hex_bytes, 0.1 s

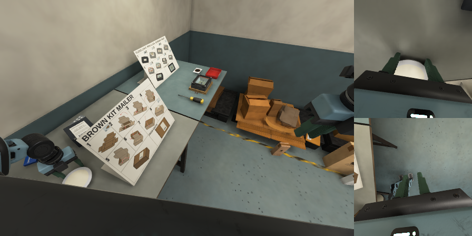R 346 282 211, 1 98 18, 99 1 -13, 24. L -480 603 238, 0 100 -1, 72 0 69, 65. Base. Head 8 47. Camera 1419, 0 73 68, 100 0 0

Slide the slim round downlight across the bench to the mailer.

800800800800800800C897427F88027FB7CD77F691800800800800800
